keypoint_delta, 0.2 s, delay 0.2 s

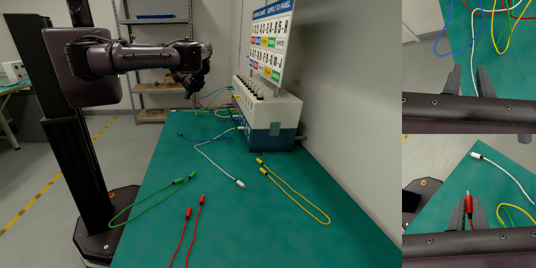R -83 307 1054, -44 82 36, 72 9 68, 11. L -82 310 1214, 55 82 -18, -32 0 -95, 23. Base. Camera 449, -1 46 89, 100 2 0

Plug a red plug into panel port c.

R518479480559498562554499525 L500500500500500501500500501 B500500500
